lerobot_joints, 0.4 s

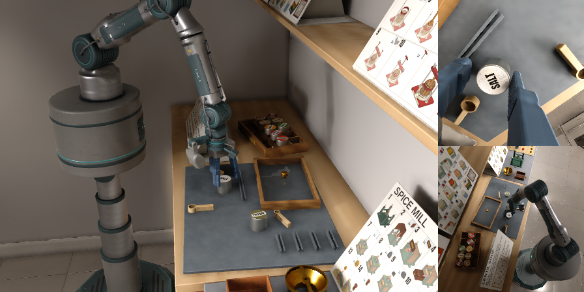R joints 40 56 105 0 19 -156, 430 -330 56, -1 0 -100, -89 -45 0, 61. Torso joints 410. Base. Camera 321 -1683 847, 8 90 -43, 99 -10 -4
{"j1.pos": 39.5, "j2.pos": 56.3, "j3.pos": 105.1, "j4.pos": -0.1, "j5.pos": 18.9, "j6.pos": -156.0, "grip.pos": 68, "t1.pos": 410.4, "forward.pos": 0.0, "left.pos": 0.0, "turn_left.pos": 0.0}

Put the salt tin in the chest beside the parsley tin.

{"j1.pos": 39.6, "j2.pos": 56.7, "j3.pos": 104.9, "j4.pos": 1.1, "j5.pos": 18.7, "j6.pos": -157.3, "grip.pos": 45, "t1.pos": 410.4, "forward.pos": 0.0, "left.pos": 0.2, "turn_left.pos": 0.0}
